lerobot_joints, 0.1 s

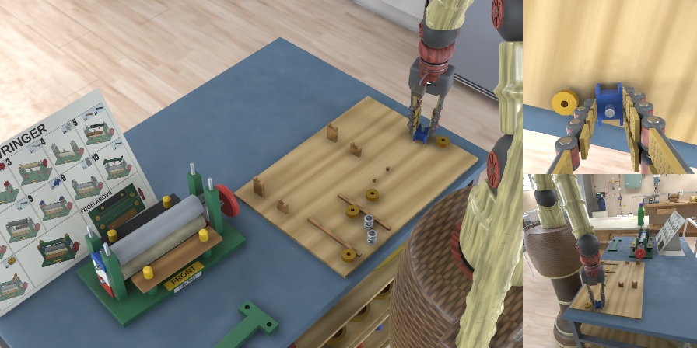R joints 43 36 40 77 0 27 30, 462 -394 906, 0 1 -100, 95 30 0, 29. Torso joints 413. Base. Camera -245 782 2110, 52 -47 -71, -70 -71 -4
{"j1.pos": 42.5, "j2.pos": 36.3, "j3.pos": 39.7, "j4.pos": 77.5, "j5.pos": 0.5, "j6.pos": 26.6, "j7.pos": 29.7, "grip.pos": 22, "t1.pos": 412.9, "forward.pos": 0.0, "left.pos": 0.0, "turn_left.pos": 0.0}

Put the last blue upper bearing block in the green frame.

{"j1.pos": 42.5, "j2.pos": 36.0, "j3.pos": 39.5, "j4.pos": 77.7, "j5.pos": 0.4, "j6.pos": 27.0, "j7.pos": 29.8, "grip.pos": 16, "t1.pos": 412.9, "forward.pos": 0.3, "left.pos": 0.1, "turn_left.pos": 0.0}
